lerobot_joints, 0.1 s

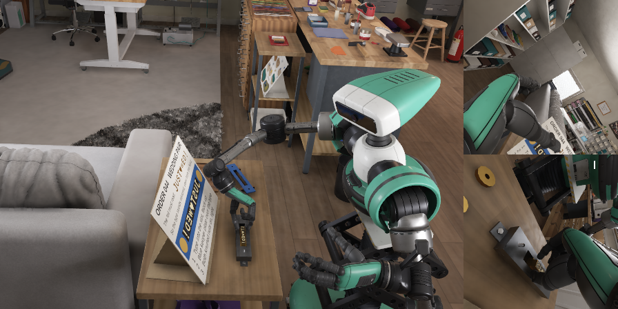R joints 90 24 -82 74 124 -91 -141, 489 11 37, 3 53 -85, -100 3 -1, 11, tips 15 28 125, 15 66 126, 7 43 72, -10 40 65, -21 39 58. L joints 2 34 70 128 96 -63 71, 401 446 377, 65 -75 11, -76 -65 1, 96, tips 15 12 123, 21 -106 124, 4 -106 125, -13 -107 122, -28 -104 102. Torso joints 151. Base. Camera 678 1100 1029, -10 -84 -54, -99 9 6
{"right_j1.pos": 89.9, "right_j2.pos": 23.8, "right_j3.pos": -82.4, "right_j4.pos": 73.6, "right_j5.pos": 123.6, "right_j6.pos": -91.0, "right_j7.pos": -140.8, "right_grip.pos": 12, "right_thumb_x.pos": 15.1, "right_thumb_y.pos": 28.0, "right_thumb_z.pos": 124.8, "right_index_x.pos": 14.9, "right_index_y.pos": 65.7, "right_index_z.pos": 125.8, "right_middle_x.pos": 6.7, "right_middle_y.pos": 43.0, "right_middle_z.pos": 72.3, "right_ring_x.pos": -9.6, "right_ring_y.pos": 40.3, "right_ring_z.pos": 64.6, "right_little_x.pos": -21.1, "right_little_y.pos": 39.0, "right_little_z.pos": 58.2, "left_j1.pos": 2.1, "left_j2.pos": 34.2, "left_j3.pos": 70.4, "left_j4.pos": 128.2, "left_j5.pos": 95.9, "left_j6.pos": -62.7, "left_j7.pos": 70.9, "left_grip.pos": 100, "left_thumb_x.pos": 15.1, "left_thumb_y.pos": 12.0, "left_thumb_z.pos": 123.1, "left_index_x.pos": 21.1, "left_index_y.pos": -105.6, "left_index_z.pos": 124.2, "left_middle_x.pos": 4.0, "left_middle_y.pos": -106.2, "left_middle_z.pos": 125.3, "left_ring_x.pos": -12.6, "left_ring_y.pos": -106.9, "left_ring_z.pos": 121.5, "left_little_x.pos": -28.1, "left_little_y.pos": -104.4, "left_little_z.pos": 102.2, "t1.pos": 150.7, "forward.pos": 0.0, "left.pos": 0.0, "turn_left.pos": 0.0}

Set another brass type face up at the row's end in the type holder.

{"right_j1.pos": 90.1, "right_j2.pos": 23.9, "right_j3.pos": -82.2, "right_j4.pos": 73.8, "right_j5.pos": 123.7, "right_j6.pos": -91.2, "right_j7.pos": -140.5, "right_grip.pos": 12, "right_thumb_x.pos": 14.8, "right_thumb_y.pos": 28.2, "right_thumb_z.pos": 124.8, "right_index_x.pos": 14.9, "right_index_y.pos": 64.5, "right_index_z.pos": 125.8, "right_middle_x.pos": 6.7, "right_middle_y.pos": 44.0, "right_middle_z.pos": 74.3, "right_ring_x.pos": -9.6, "right_ring_y.pos": 40.3, "right_ring_z.pos": 65.9, "right_little_x.pos": -21.2, "right_little_y.pos": 39.1, "right_little_z.pos": 59.6, "left_j1.pos": 2.1, "left_j2.pos": 34.2, "left_j3.pos": 70.4, "left_j4.pos": 128.2, "left_j5.pos": 95.9, "left_j6.pos": -62.7, "left_j7.pos": 70.9, "left_grip.pos": 100, "left_thumb_x.pos": 15.0, "left_thumb_y.pos": 12.0, "left_thumb_z.pos": 123.1, "left_index_x.pos": 21.1, "left_index_y.pos": -105.6, "left_index_z.pos": 124.2, "left_middle_x.pos": 4.0, "left_middle_y.pos": -106.2, "left_middle_z.pos": 125.3, "left_ring_x.pos": -12.6, "left_ring_y.pos": -106.9, "left_ring_z.pos": 121.5, "left_little_x.pos": -28.1, "left_little_y.pos": -104.4, "left_little_z.pos": 102.2, "t1.pos": 150.7, "forward.pos": 0.0, "left.pos": 0.0, "turn_left.pos": 0.0}
